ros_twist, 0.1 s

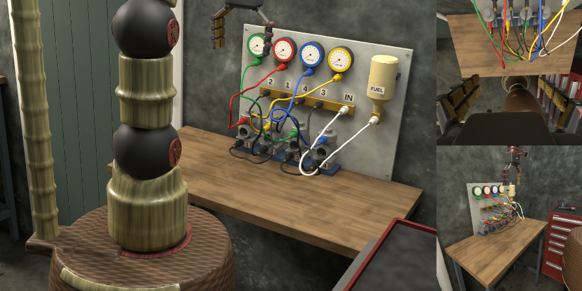R 547 -105 387, 0 0 -100, -37 -93 0, 132. Base. Camera -915 -298 746, 91 15 -39, 18 -98 3

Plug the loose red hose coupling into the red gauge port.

finished: true
